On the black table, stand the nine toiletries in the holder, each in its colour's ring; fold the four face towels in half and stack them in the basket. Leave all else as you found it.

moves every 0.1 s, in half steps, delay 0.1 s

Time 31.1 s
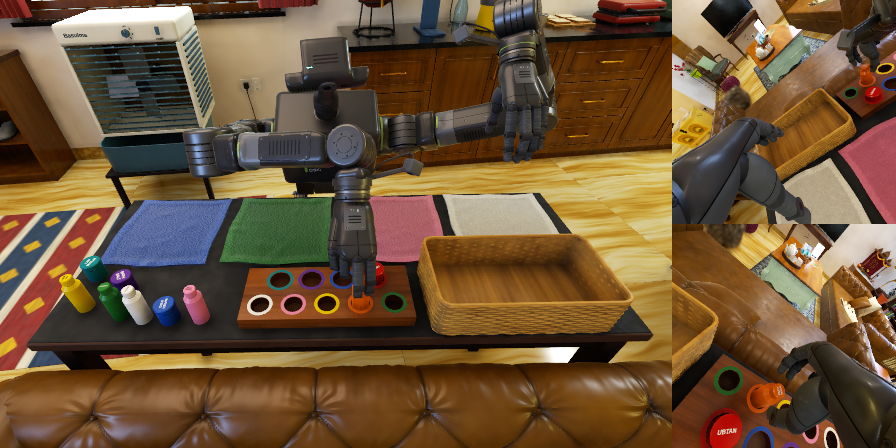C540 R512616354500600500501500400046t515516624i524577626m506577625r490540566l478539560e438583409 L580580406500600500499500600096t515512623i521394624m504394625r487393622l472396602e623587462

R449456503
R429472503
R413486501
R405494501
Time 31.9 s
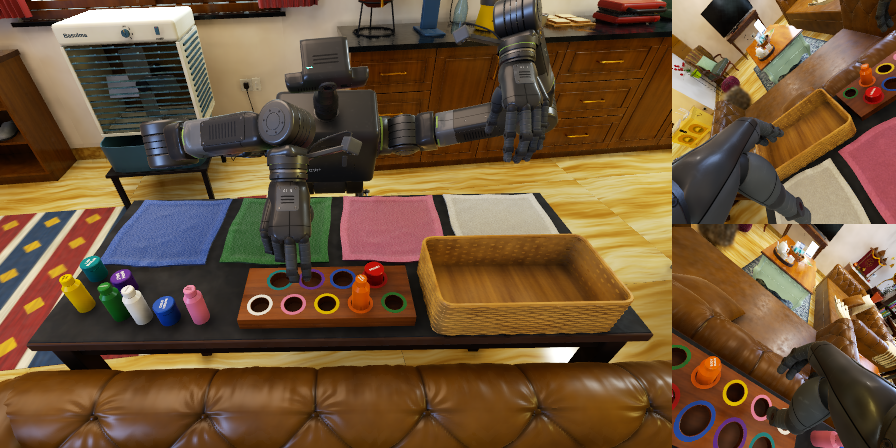C540 R483607354501600500501500400046t515516624i524577626m506577625r490540566l478539560e414581413 L580580406500600500499500600096t515512623i521394624m504394625r487393622l472396602e623588462

R383498502
R383498502
R383498502
R383498502t500499500i499501500m500501500
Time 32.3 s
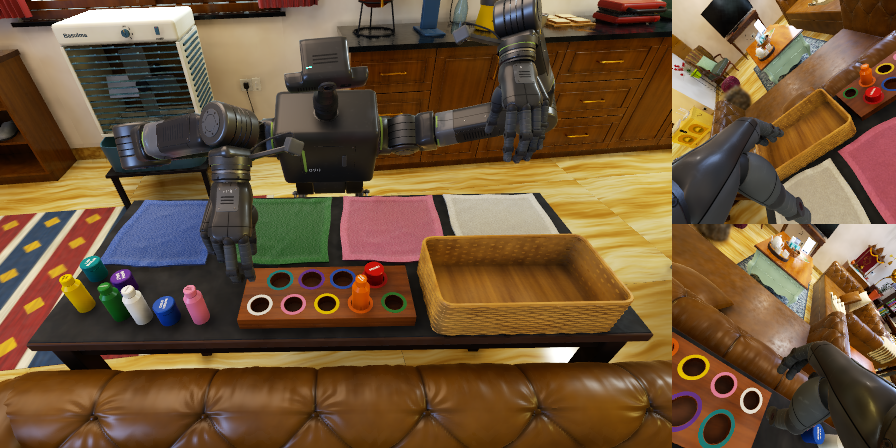C540 R461607354501600500501500400046t515516624i524577626m506577625r490540566l478539560e397585420 L580580406500600500499500600096t515512623i521394624m504394625r487393622l472396602e624588462

R383498502
R385498503
R383498502
R383498502e451516543
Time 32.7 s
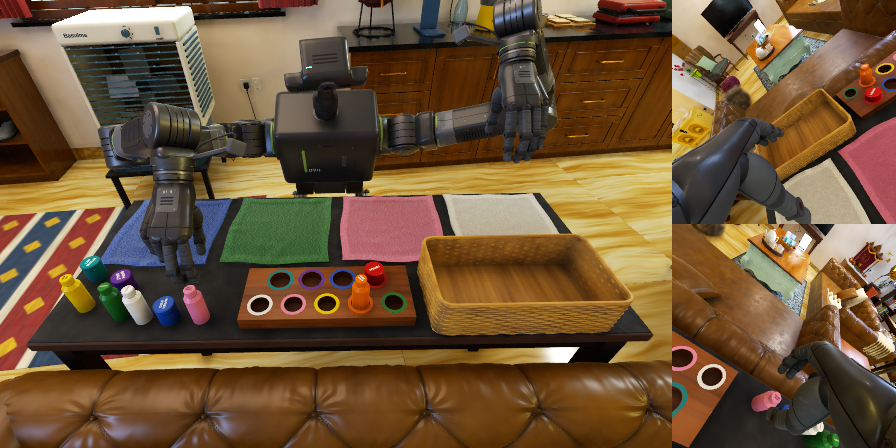C540 R438607354501600500501500400048t515515624i523578626m506578625r490540566l478539560e383590428 L580580406500600500499500600096t515512623i521394624m504394625r487393622l472396602e623588462

R385498503e458514542
R389498503e464514539
R393498501
R401500502
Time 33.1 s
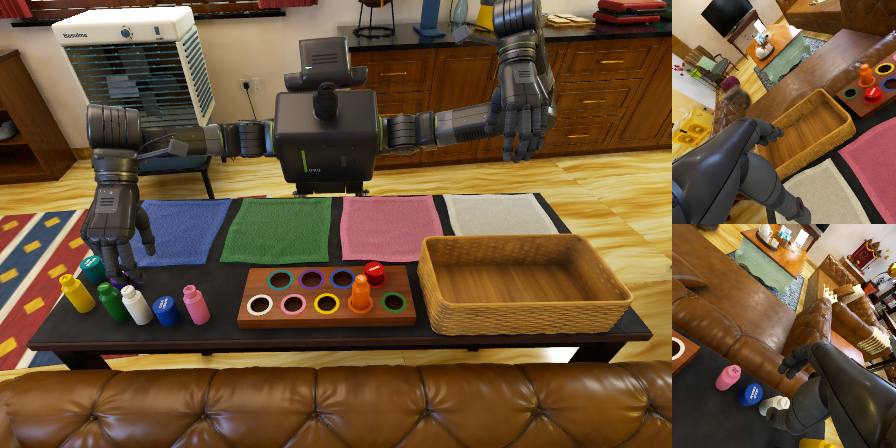C540 R415607354501600500501500400048t515515624i523578626m506578625r490540566l478539560e374593438 L580580406500600500499500600096t515512623i521394624m504394625r487393622l472396602e623588462

R413512501
R429528503
R456546502
R482556502
